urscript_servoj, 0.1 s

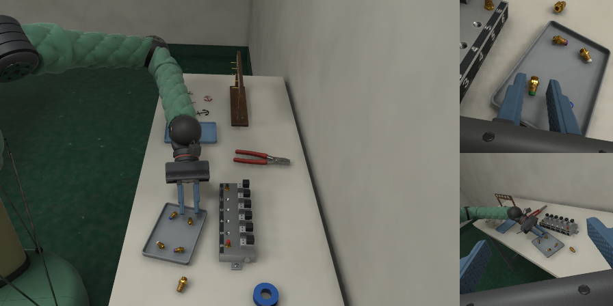R joints 47 24 -10 118 -74 82 -14, 648 -92 1227, -5 98 -19, 100 3 -9, 110. L joints -36 67 22 133 75 -37 168, 565 411 836, 64 -51 -58, -62 -78 0, 25. Torso joints 595. Camera 1085 -32 1563, -52 58 -62, 72 69 5
servoj([0.8240, 0.4103, -0.1723, 2.0679, -1.2908, 1.4305, -0.2529]) # right
rq_move(0) # right
servoj([-0.6222, 1.1682, 0.3824, 2.3215, 1.3088, -0.6480, 2.9356]) # left
rq_move(198) # left
set_torso([0.595])

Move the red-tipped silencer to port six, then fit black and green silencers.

servoj([0.8246, 0.4103, -0.1722, 2.0682, -1.2906, 1.4304, -0.2521]) # right
servoj([-0.6087, 1.1754, 0.3425, 2.3097, 1.2959, -0.6173, 2.9379]) # left
